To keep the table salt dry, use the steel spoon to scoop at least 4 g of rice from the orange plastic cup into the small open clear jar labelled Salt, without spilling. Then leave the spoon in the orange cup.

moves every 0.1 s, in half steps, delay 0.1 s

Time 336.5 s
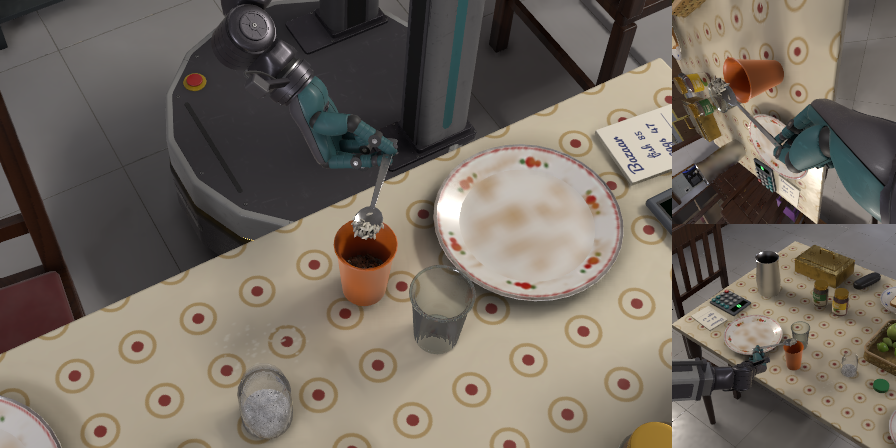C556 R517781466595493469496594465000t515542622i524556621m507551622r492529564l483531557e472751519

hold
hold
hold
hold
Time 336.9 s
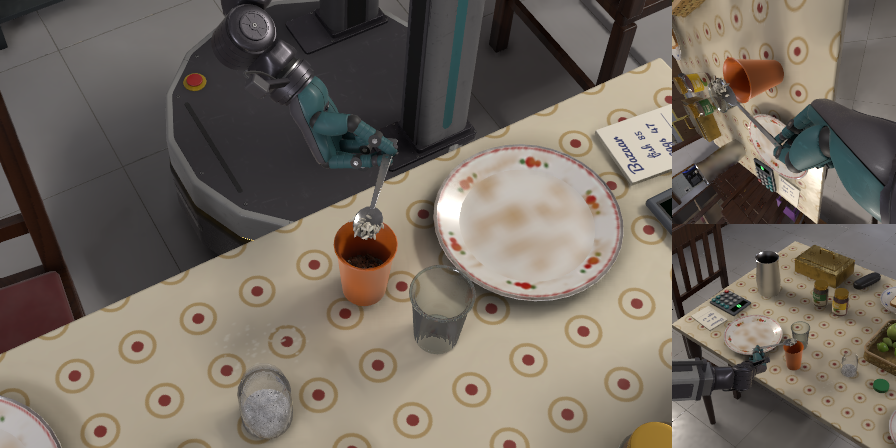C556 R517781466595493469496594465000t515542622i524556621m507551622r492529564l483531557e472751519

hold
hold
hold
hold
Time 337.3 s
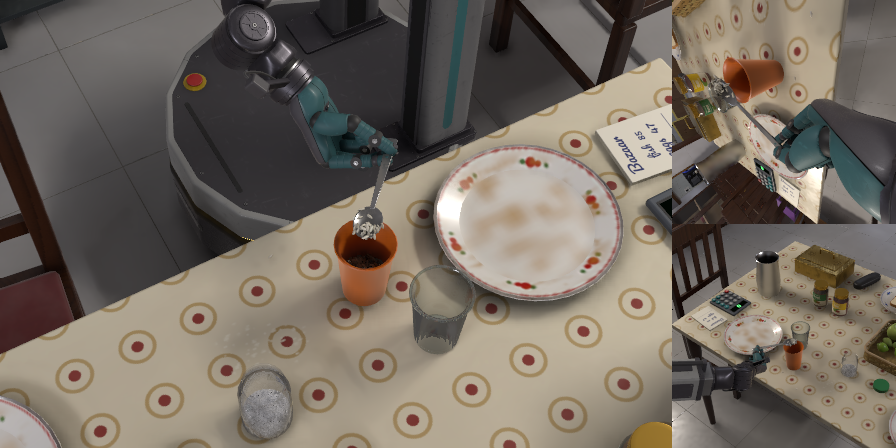C556 R517781466595493469496594465000t515542622i524556621m507551622r492529564l483531557e472751519

hold
Rt503540472
hold
hold
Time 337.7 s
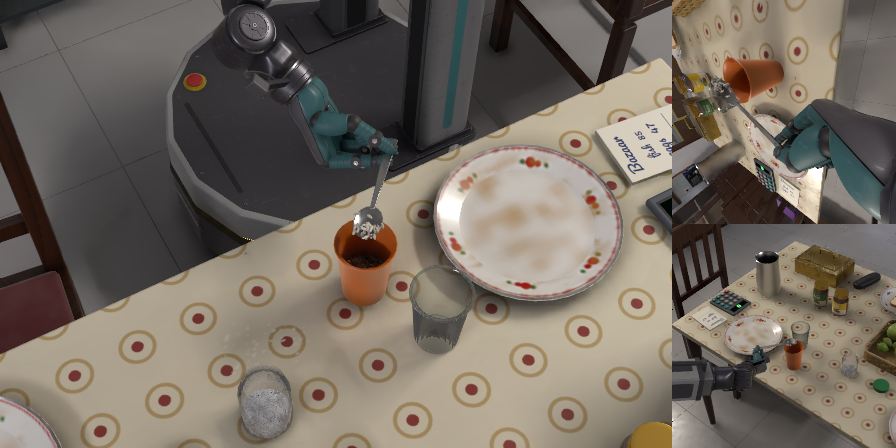C556 R517781466595493469496594465000t515542622i524556621m507551622r492529564l483531557e472751519

hold
hold
hold
hold
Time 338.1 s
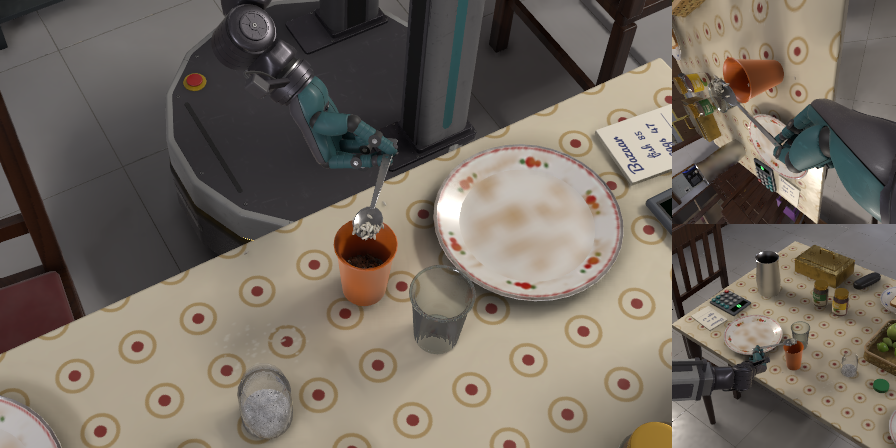C556 R517781466595493469496594465000t515542622i524556621m507551622r492529564l483531557e472751519

hold
hold
hold
R493498495504496501500
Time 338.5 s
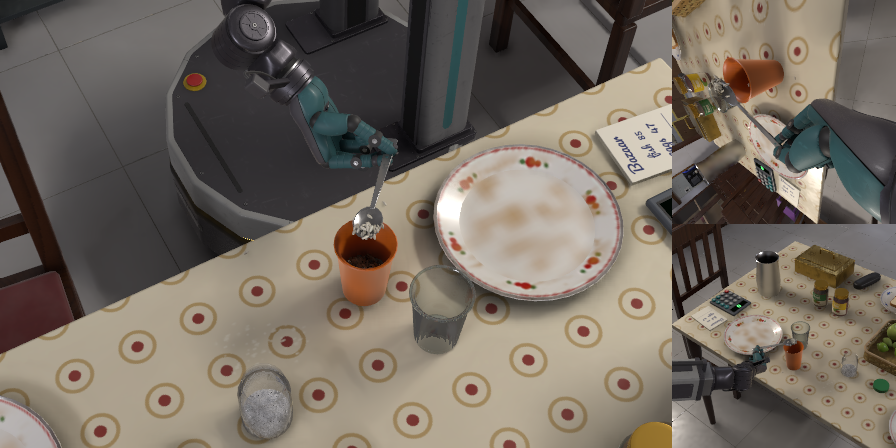C556 R517781466595493469496594465000t515542622i524556621m507551622r492529564l483531557e472751519

R486498489506492501500
R476498479504492501500
R466498467502492500500
R453498450502490500500
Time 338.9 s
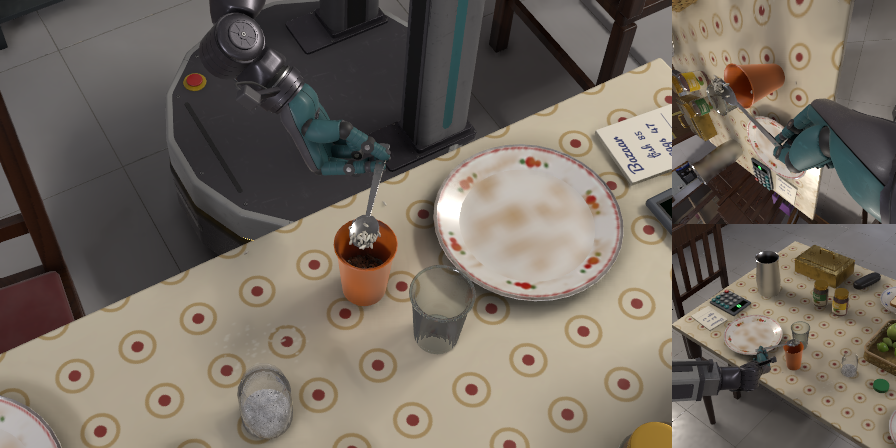C556 R513781463596494473497595468000t515542622i524556621m507551622r492529564l483531557e469751514

R439500437500488500500
R428498422498486500500
R423498413500488500500
R436502410500502500500
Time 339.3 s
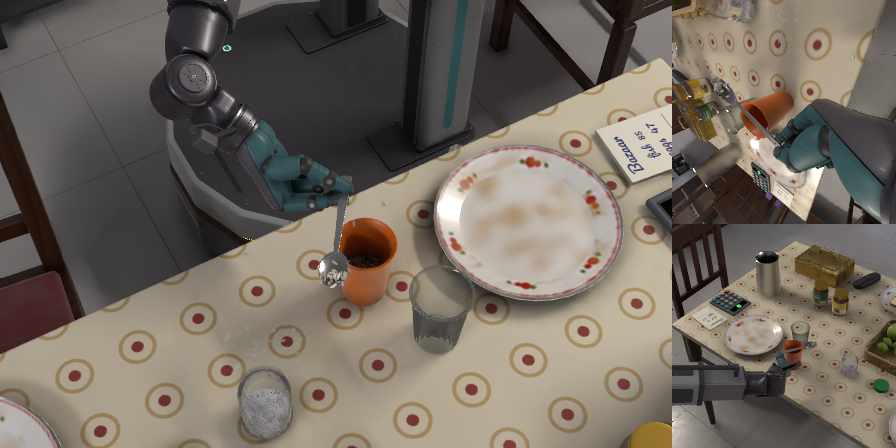C556 R500781448598495483500595468000t515542622i524556621m507551622r492529564l483531557e458751497

R454506411500516500500
R469510420498524500500
R480512429498528500500
R491514443500528500500
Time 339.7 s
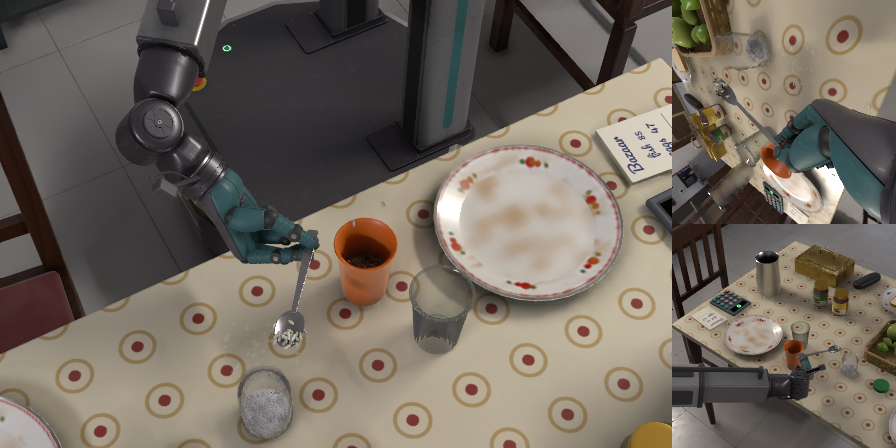C556 R491783430596495472496595468000t515542622i524556621m507551622r492529564l483531557e450753481

R498512457500526500500
R507506473500524500500
R517498485503522496500
R520476490523522488500
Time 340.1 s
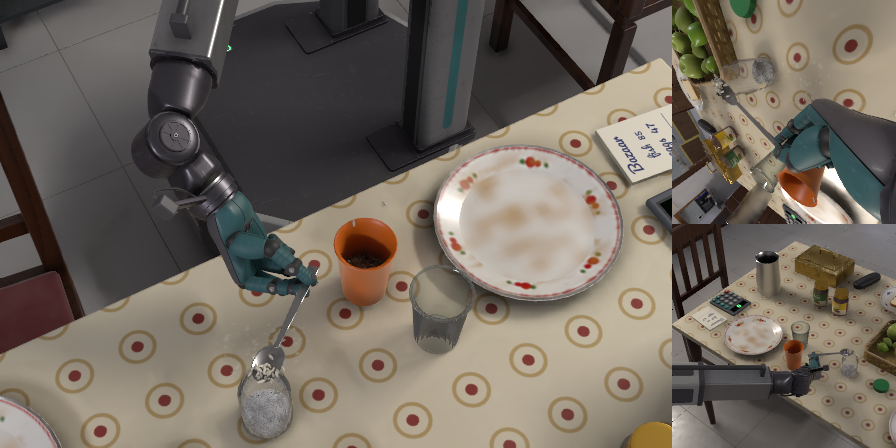C556 R492785420590495456491595470000t515542622i524556621m507551622r492529564l483531557e453755478

R520454490543522478500
R518434481560524467500
R511426467567526458500
R497428455569524452500
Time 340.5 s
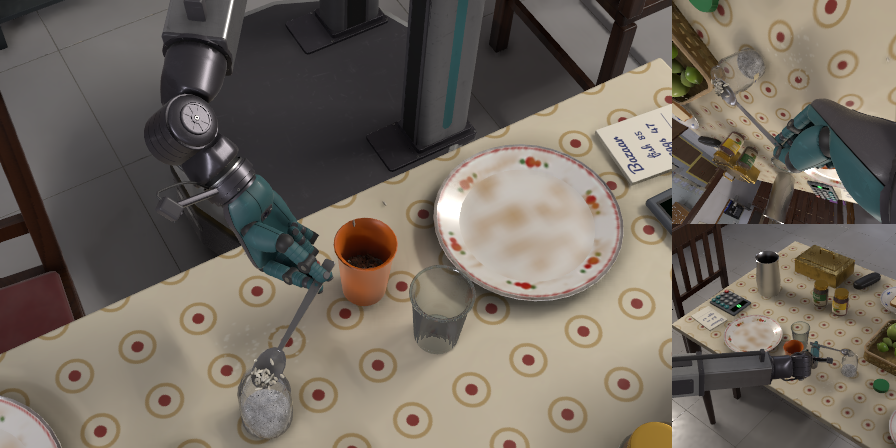C556 R496774416580497440507600505000t515542622i524556621m507551622r492529564l483531557e459745475

R484434446567522448500
R469442439564520447500
R462450437560520447500
R460460443551520451500
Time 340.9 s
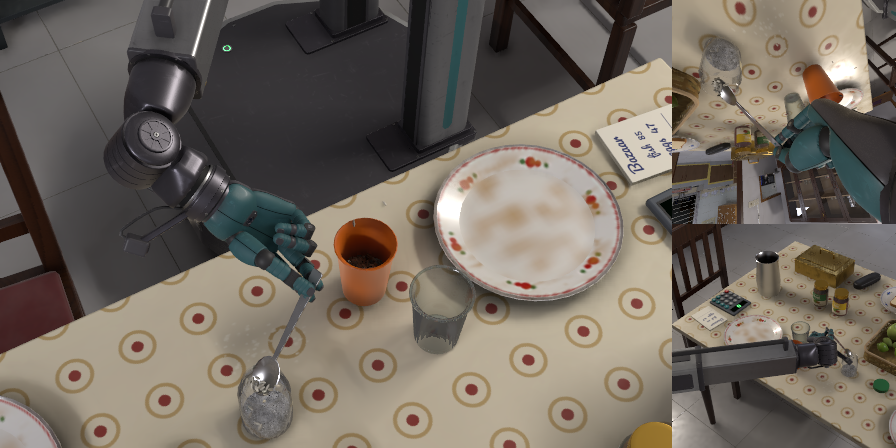C556 R492761404569504427544577546000t515542622i524556621m507551622r492529564l483531557e452734457

R462472454539520459500
R473482470524516472500
R488488487509508485500
R503478507495498503500
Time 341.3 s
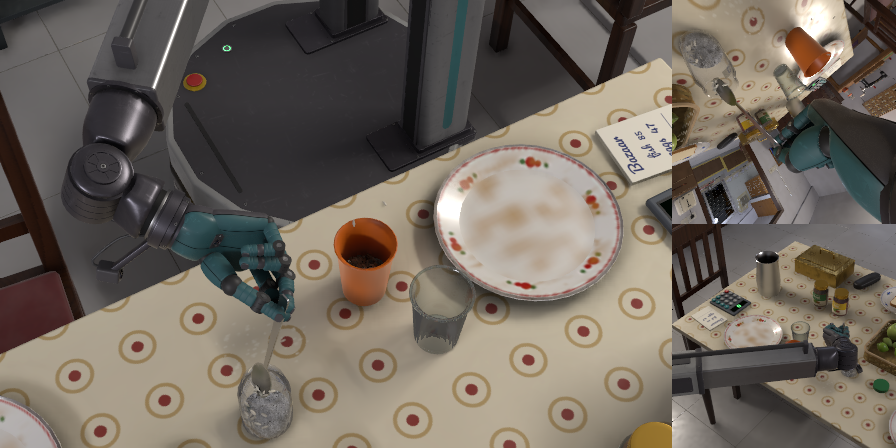C556 R486756395560507421567549555000t515542622i524556621m507551622r492529564l483531557e443733445

R517464526484492517500
R530454543480490520500
R541452559482490519500
R555462584487490512500
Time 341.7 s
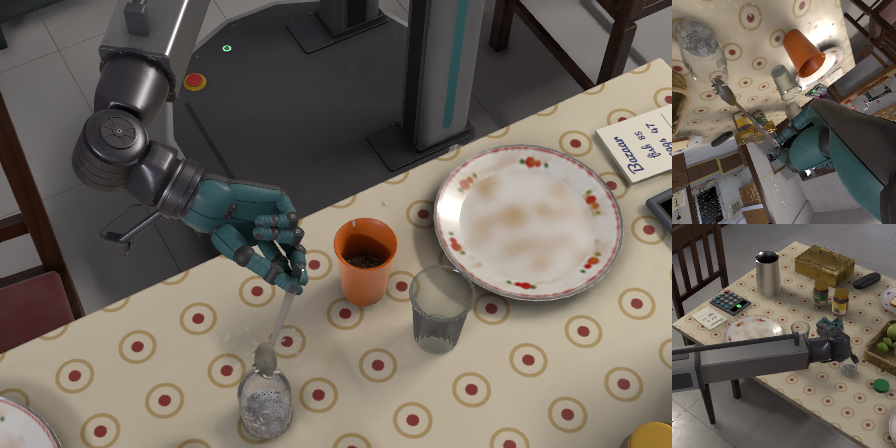C556 R491748401564505423558562553000t515542622i524556621m507551622r492529564l483531557e446726450

R566472609495488505500
R571484624500486500500
R574494629502484498500
R570508622505484495500
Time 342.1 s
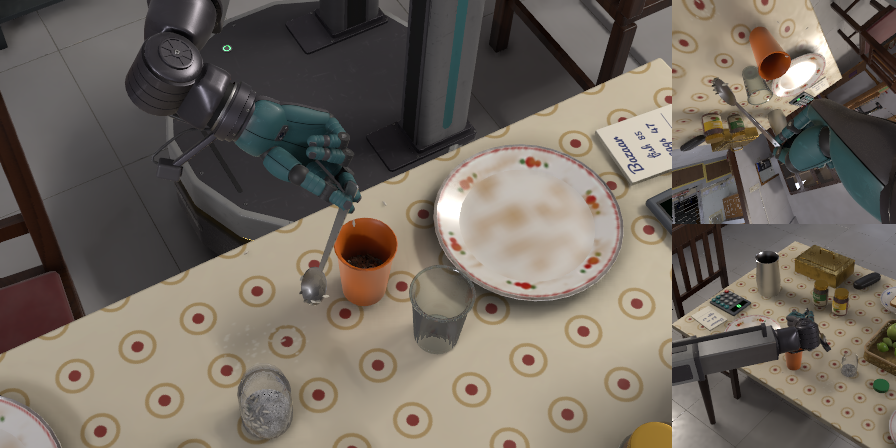C556 R505743425570505429551566555000t515542622i524556621m507551622r492529564l483531557e458719470

R558522607507484493500
R538540575507484493500
R518554542507484493500
R501566516507484495500
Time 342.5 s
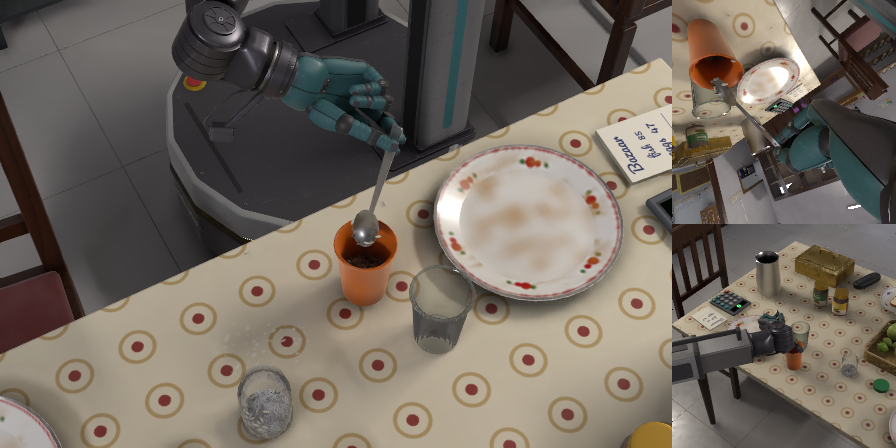C556 R517750445577505437547561563000t515542622i524556621m507551622r492529564l483531557e467724486

R489570502505484497500
R485562493505486497500
R485548491504486499500
R491542494497490504500
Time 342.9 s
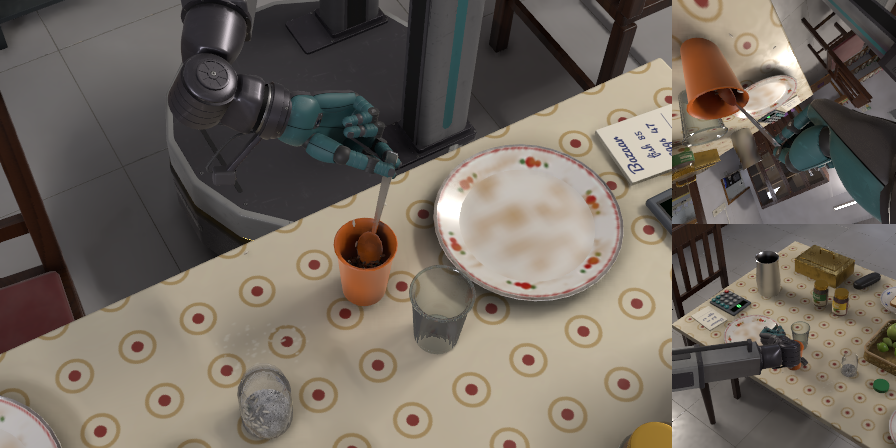C556 R515763446584505446542557570000t515542622i524556621m507551622r492529564l483531557e465737481

R495540497491498506500
R496538497488500508500
R495534495489500506500
R495520497
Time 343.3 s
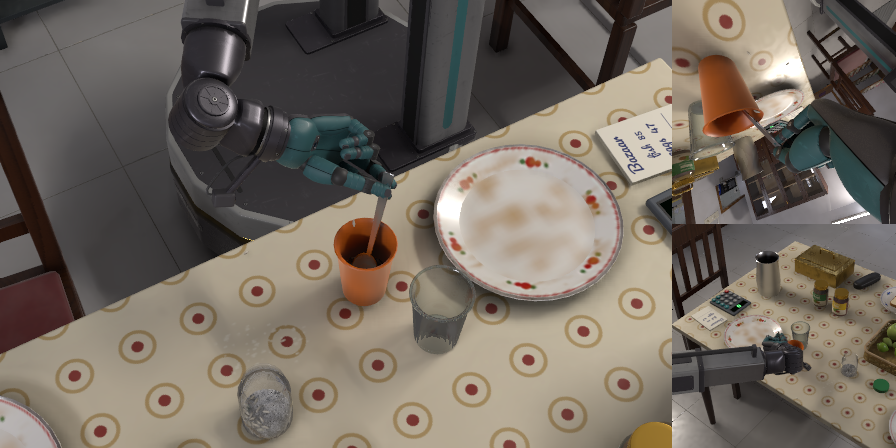C556 R515772445585505448537563568000t515542622i524556621m507551622r492529564l483531557e464744479

hold
R496500499500500502500
hold
Rt504541471
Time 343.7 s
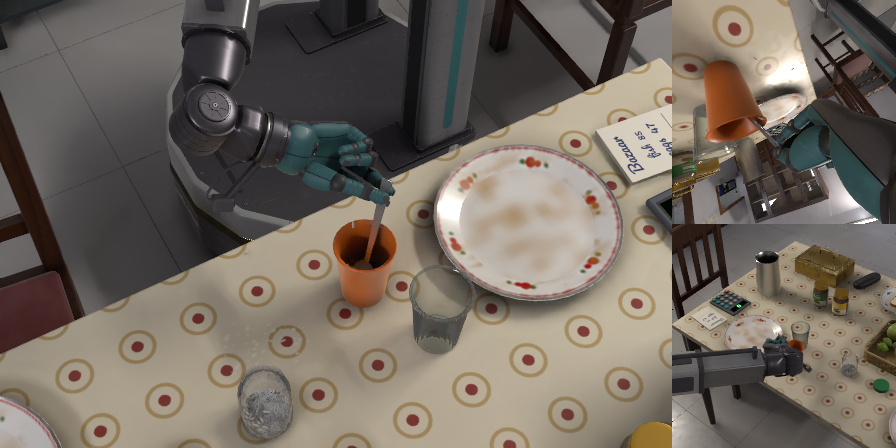C556 R514774444585505448537565566000t515542622i524556621m507551622r492529564l483531557e464746479

hold
hold
hold
hold
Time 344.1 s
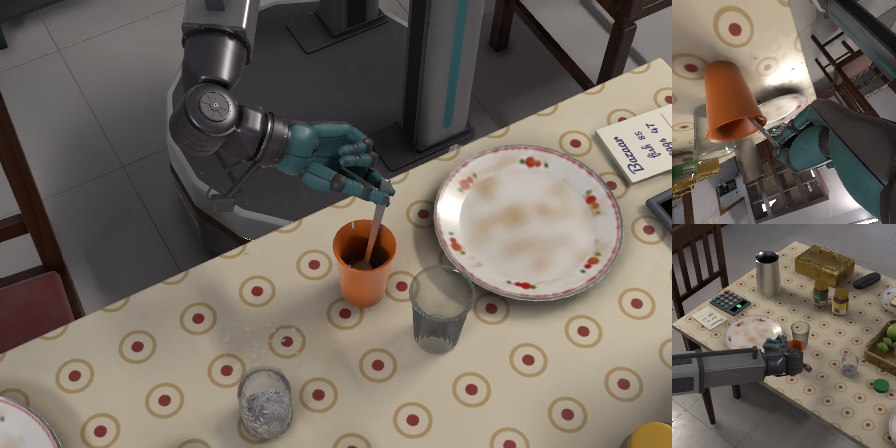C556 R514774444585505448537565566000t515542622i524556621m507551622r492529564l483531557e464745479

hold
hold
hold
hold
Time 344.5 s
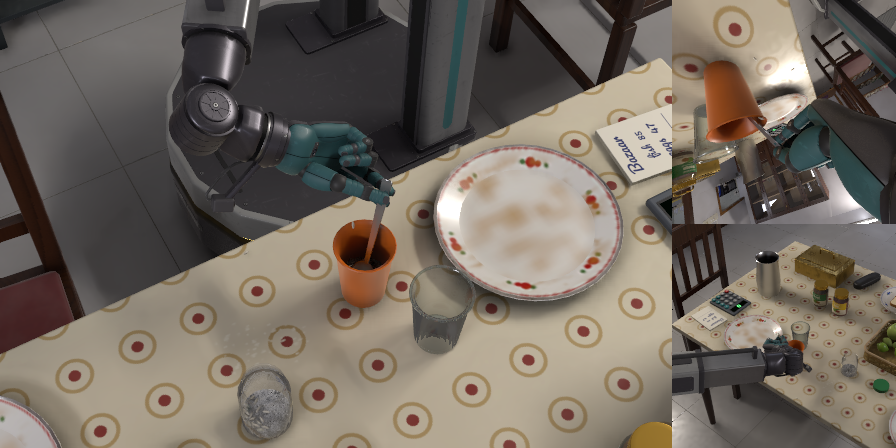C556 R514774444585505448537565567000t515542622i524556621m507551622r492529564l483531557e464745479

hold
hold
hold
hold
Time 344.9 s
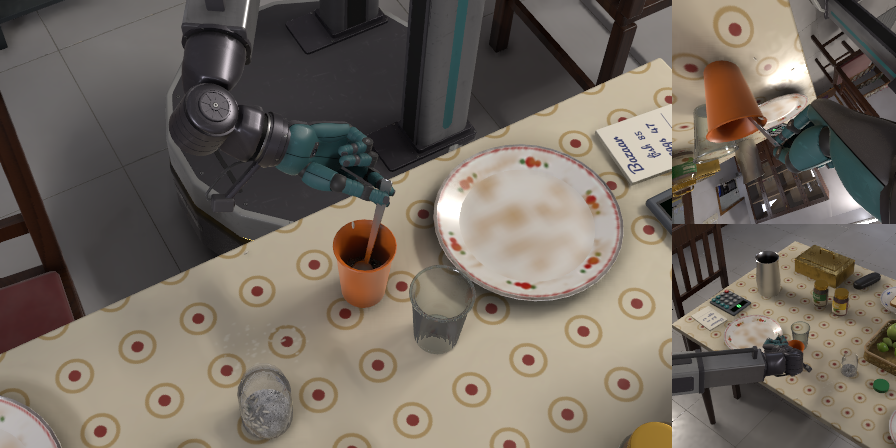C556 R514774444585505448537565567000t515542622i524556621m507551622r492529564l483531557e464745479

hold
hold
hold
hold
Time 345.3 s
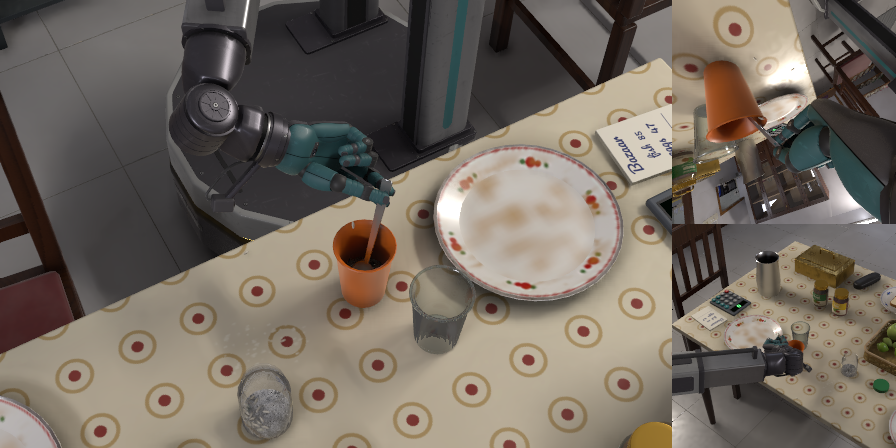C556 R514774444585505448537565567000t515542622i524556621m507551622r492529564l483531557e464745479

hold
hold
hold
hold
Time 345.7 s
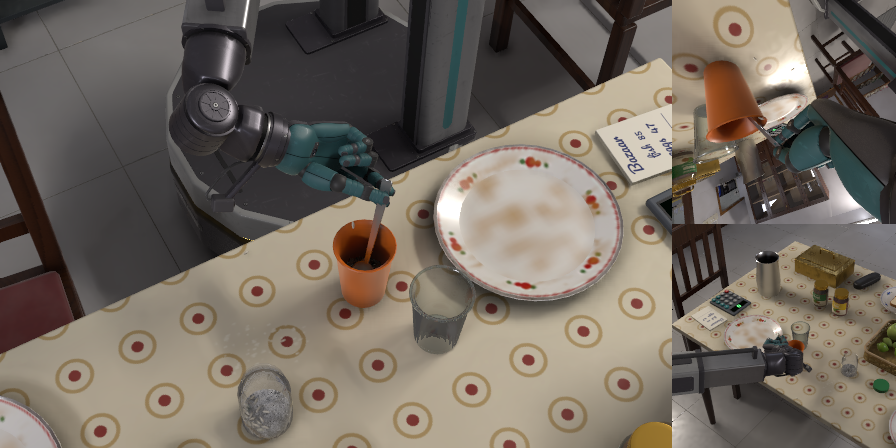C556 R514774444585505448537565567000t515542622i524556621m507551622r492529564l483531557e464745479

hold
hold
hold
hold
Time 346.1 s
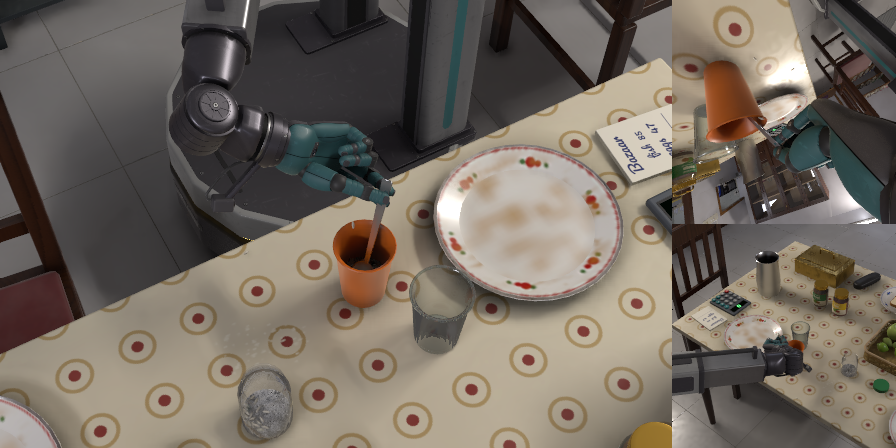C556 R514774444585505448537565567000t515542622i524556621m507551622r492529564l483531557e464745479

hold
hold
hold
hold
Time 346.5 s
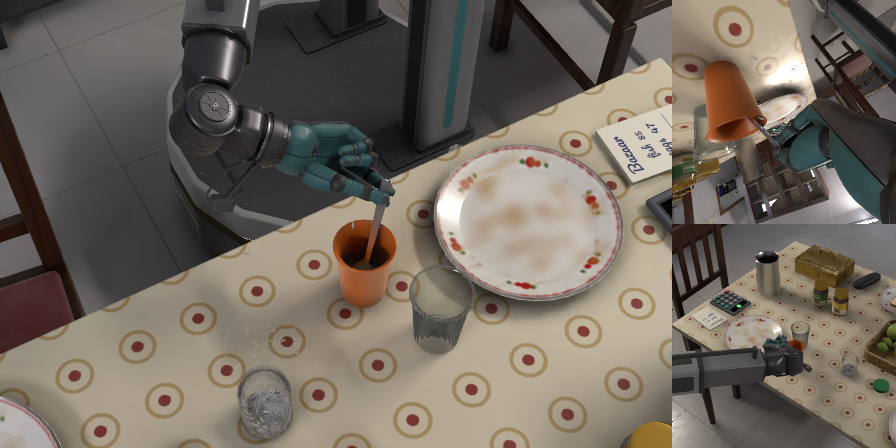C556 R514774444585505448537565567000t515542622i524556621m507551622r492529564l483531557e464745479

hold
hold
hold
hold
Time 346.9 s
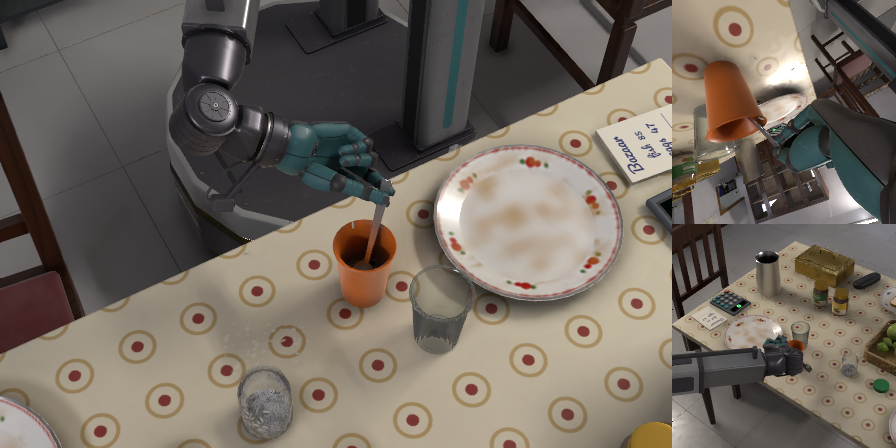C556 R514774444585505448537565567000t515542622i524556621m507551622r492529564l483531557e464745479

hold
hold
hold
hold
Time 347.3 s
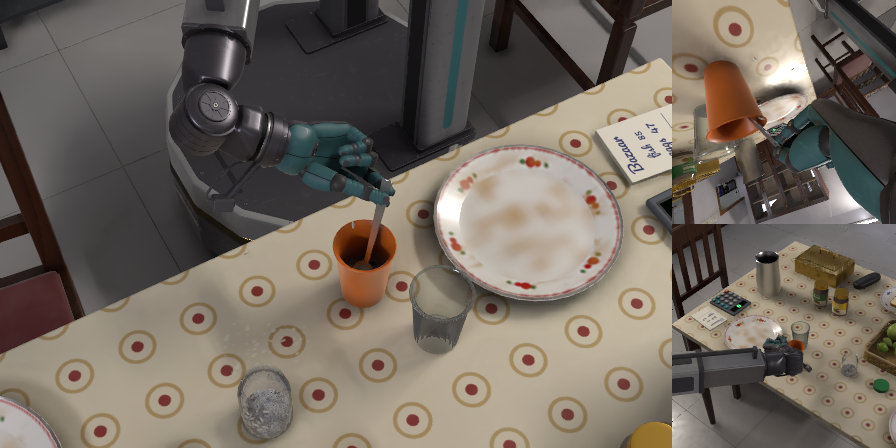C556 R514774444585505448537565567000t515542622i524556621m507551622r492529564l483531557e464745479

hold
Ri497485494m496476483
hold
hold
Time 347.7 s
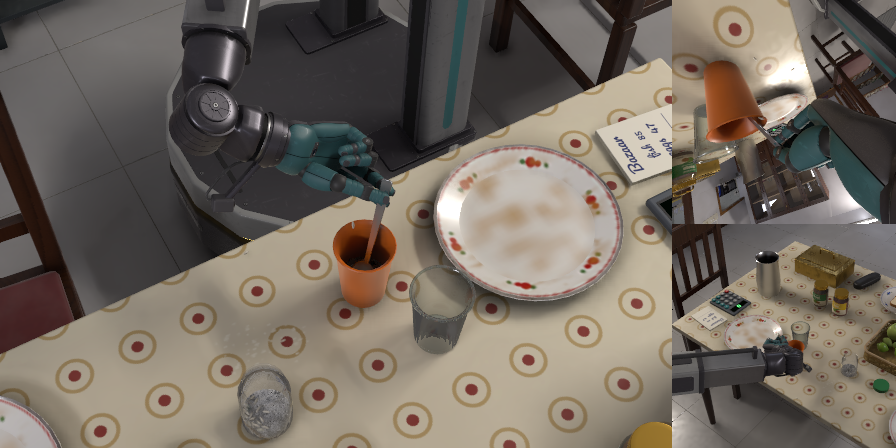C556 R514774444585505448537565567000t515542622i524556621m507551622r492529564l483531557e464745479

hold
hold
hold
hold
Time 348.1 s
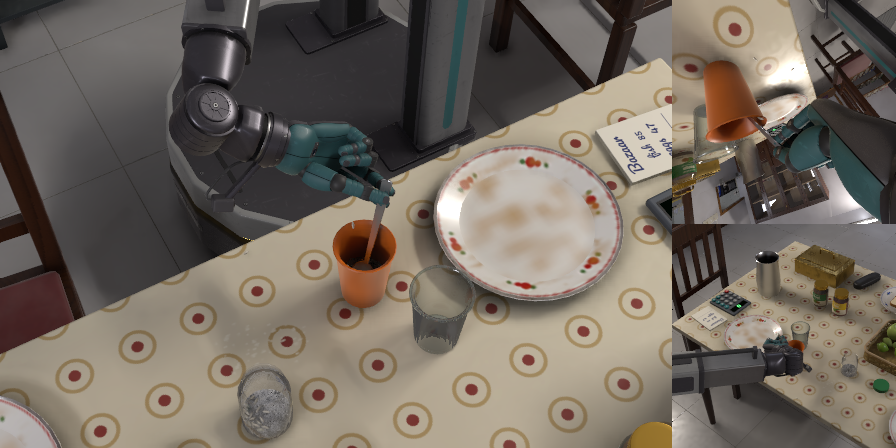C556 R514774444585505448537565567000t515542622i524556621m507551622r492529564l483531557e464745479

hold
hold
hold
hold
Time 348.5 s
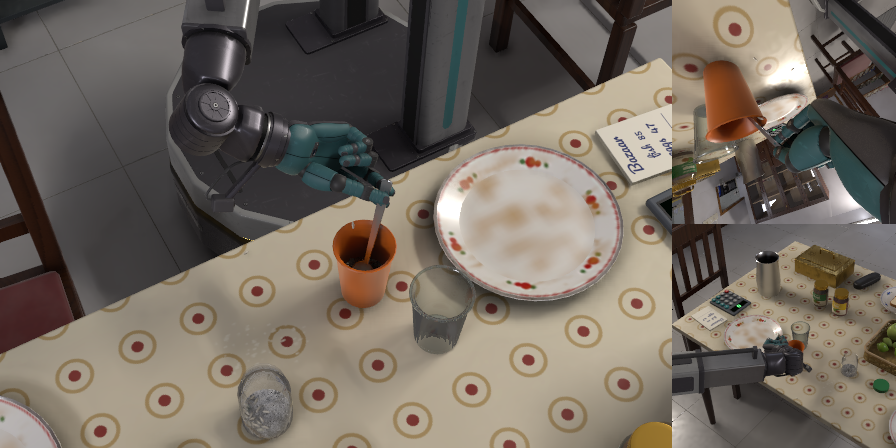C556 R514774444585505448537565567000t515542622i524556621m507551622r492529564l483531557e464745479

hold
hold
hold
hold
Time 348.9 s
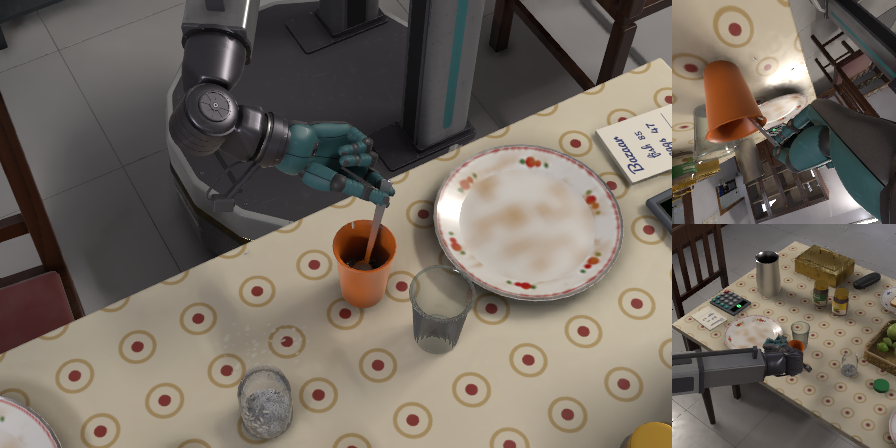C556 R514774444585505448537565567000t515542622i524556621m507551622r492529564l483531557e464745479

hold
hold
hold
hold
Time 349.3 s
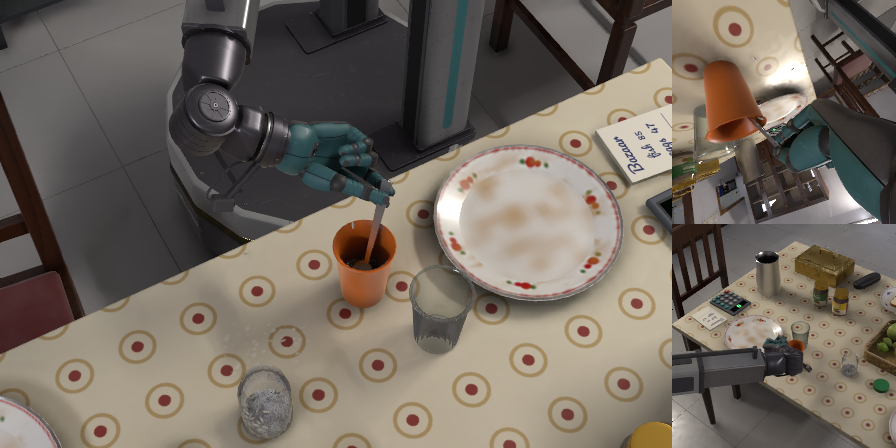C556 R514774444585505448537565567000t515542622i524556621m507551622r492529564l483531557e464745479

hold
hold
hold
hold
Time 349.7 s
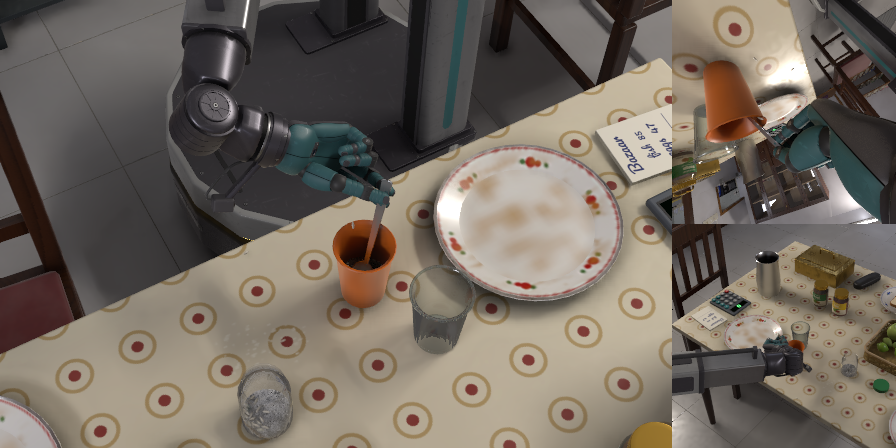C556 R514774444585505448537565567000t515542622i524556621m507551622r492529564l483531557e464745479

Rt504542470i496484493
hold
hold
hold
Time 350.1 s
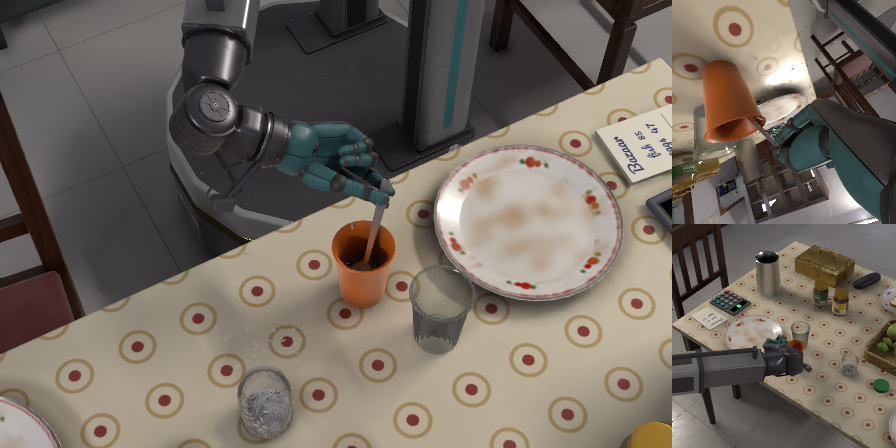C556 R514774444585505448537565567000t516542622i525556621m507551622r492529564l483531557e464745479

hold
hold
hold
hold
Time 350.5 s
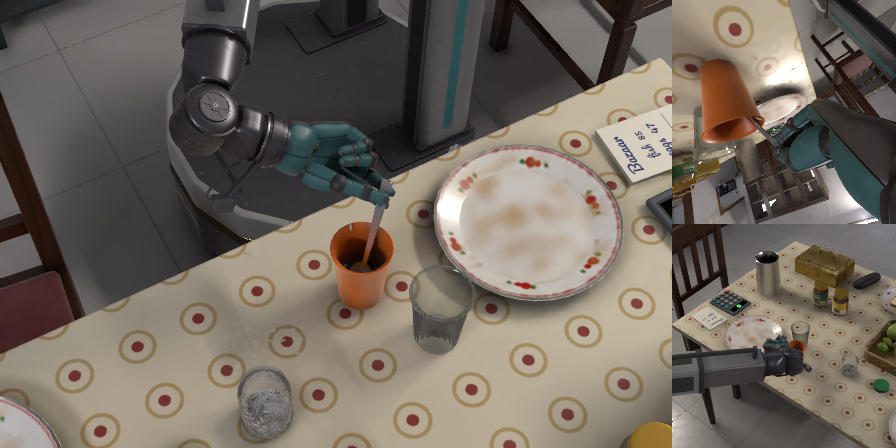C556 R514774444585505448537565567000t516542622i525555621m507551622r492529564l483531557e464745479

hold
hold
hold
hold
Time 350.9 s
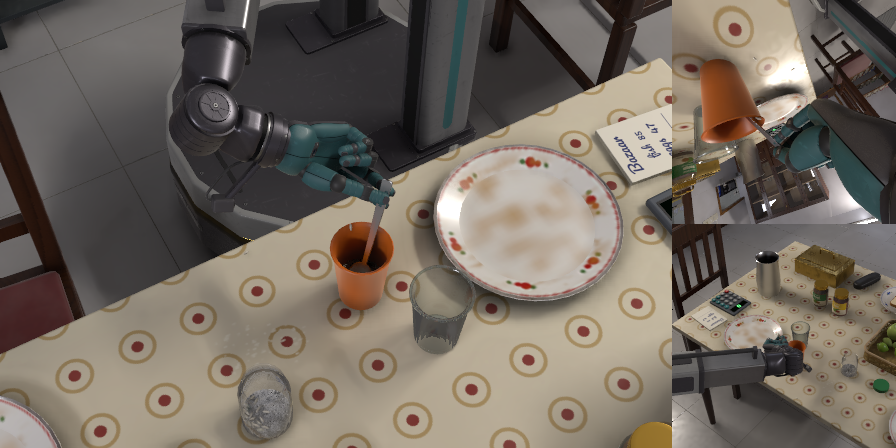C556 R514774444585505448537565567000t516542622i525555621m507551622r492529564l483531557e464745479

Rt505542470i494483493m496477484
hold
hold
Ri498485495m496476484
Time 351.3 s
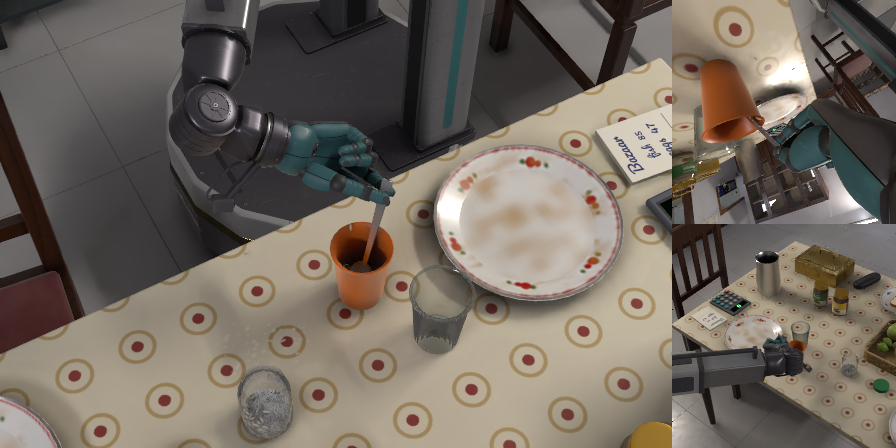C556 R514774444585505448537565566000t515543622i522556621m507552622r492529564l483531557e464745479

hold
hold
hold
hold
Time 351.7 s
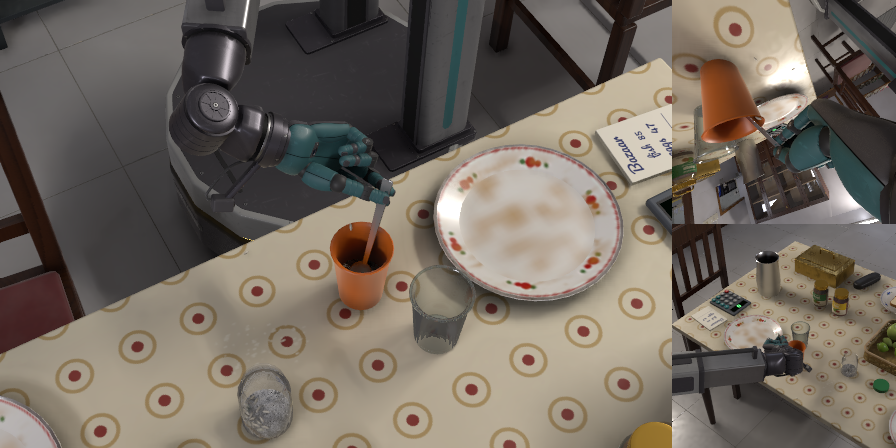C556 R514774444585505448537565566000t515543622i522555621m507552623r492529564l483531557e464745479

hold
hold
hold
hold
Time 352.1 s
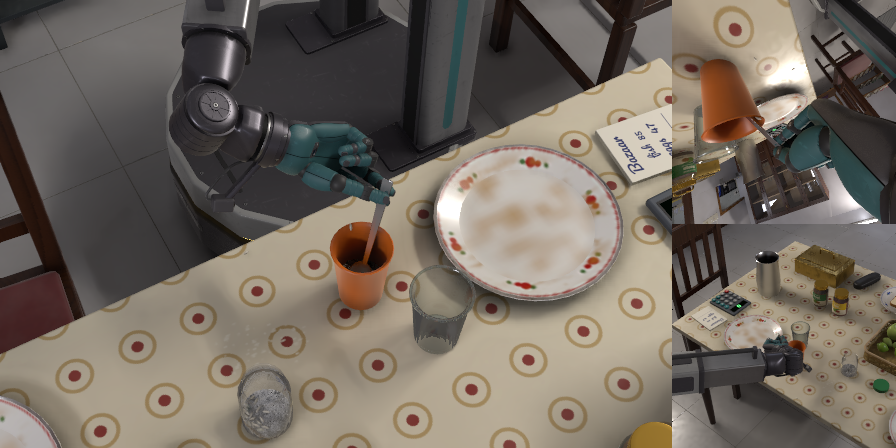C556 R514774444585505448537565566000t515543622i522555621m507552623r492529564l483531557e464745479

R508486520477502512500
R518478542452504525500
R524492566428498535500
R520514573410490541500
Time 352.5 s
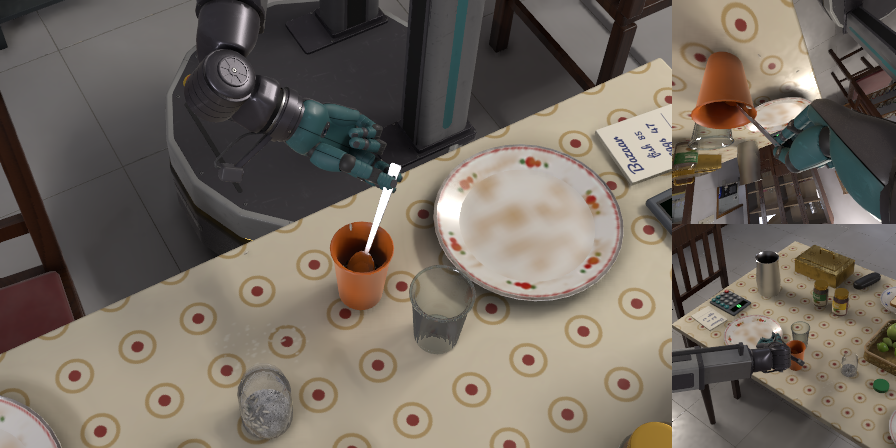C556 R517771450584503446528583548000t515543622i523555621m507552623r492529564l483531557e468741488

R509538567400484543500
R496548552400480541500m496475483
R487538532427482530500
R487520516460488517500
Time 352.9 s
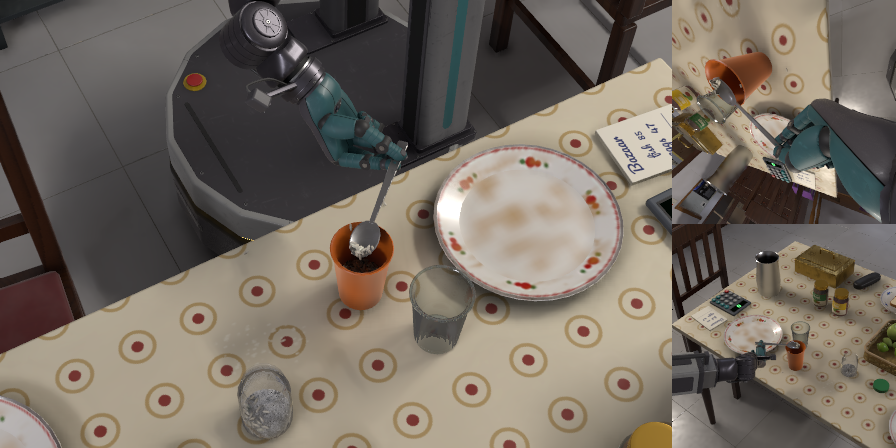C556 R518780464592493461498597478000t515543622i523556621m507552623r492529564l483531557e475749518

R491508504482494507500
hold
hold
hold
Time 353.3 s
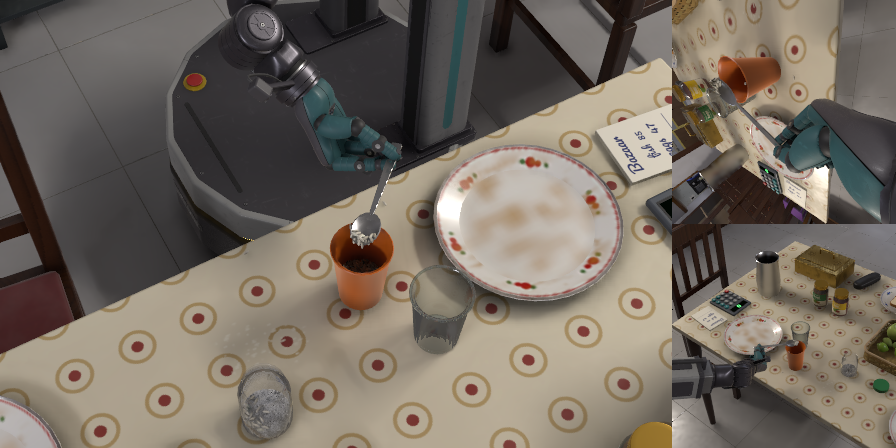C556 R518781464593493464495595470000t515543622i523556621m507552623r492529564l483531557e474751519

hold
hold
R489498496502494502500
R476496489503488507500
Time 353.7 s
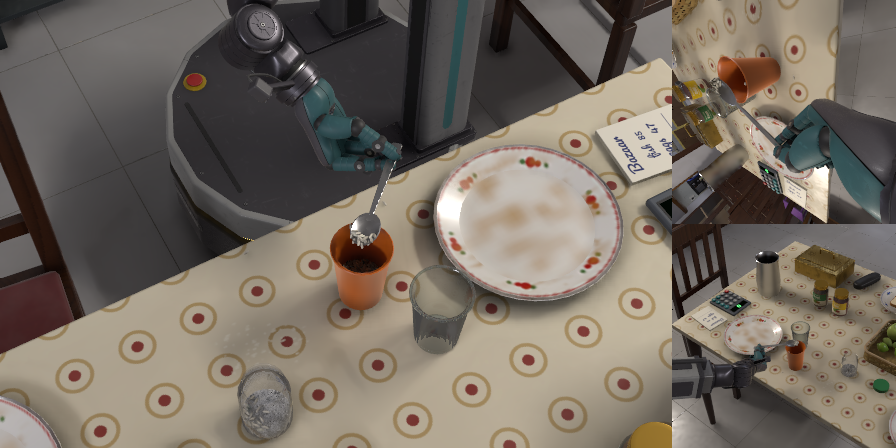C556 R518781464593493464495595470000t515543622i523556621m507552623r492529564l483531557e474751519

R465496479503486505500
R459500469502486502500
R448500453500486500500
R441498439498486500500
